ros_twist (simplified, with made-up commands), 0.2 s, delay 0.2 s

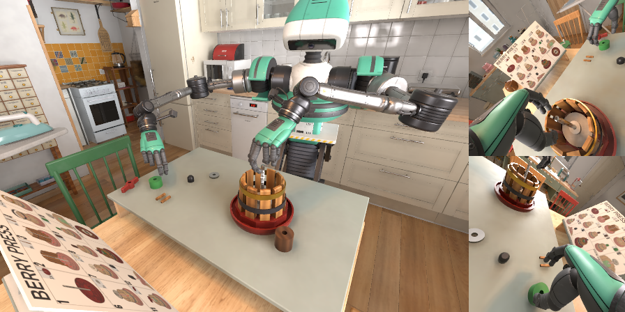R 515 -428 194, 0 1 -100, 64 77 1, 64, tips 15 7 124, 24 86 126, 6 86 125, -10 40 66, -21 39 60. L 519 -26 293, -1 0 -100, -84 55 0, 41, tips 15 -19 124, 24 -75 125, 7 -75 125, -10 -40 64, -22 -40 58. Base. Camera 1035 132 595, -80 -39 -45, -43 90 -3

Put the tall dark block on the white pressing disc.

right_twist: {linear: {x: 0.011, y: -0.028, z: -0.033}, angular: {x: 0.00, y: 0.00, z: 0.00}}
right_gripper: {position: 0.064}
right_thumb: {thumb_x: 0.000, thumb_y: 0.000, thumb_z: 0.000}
right_index: {index_x: 0.000, index_y: 0.000, index_z: 0.000}
right_middle: {middle_x: 0.000, middle_y: 0.000, middle_z: 0.000}
right_ring: {ring_x: 0.000, ring_y: 0.000, ring_z: 0.000}
right_little: {little_x: 0.000, little_y: 0.000, little_z: 0.000}
left_twist: {linear: {x: 0.128, y: 0.121, z: -0.155}, angular: {x: 0.02, y: 0.01, z: 0.32}}
left_gripper: {position: 0.041}
left_thumb: {thumb_x: 0.000, thumb_y: 0.000, thumb_z: 0.000}
left_index: {index_x: 0.000, index_y: 0.000, index_z: 0.000}
left_middle: {middle_x: 0.000, middle_y: 0.000, middle_z: 0.000}
left_ring: {ring_x: 0.000, ring_y: 0.000, ring_z: 0.000}
left_little: {little_x: 0.004, little_y: 0.005, little_z: 0.005}
cmd_vel: {linear: {x: 0.000, y: 0.000}, angular: {z: 0.00}}
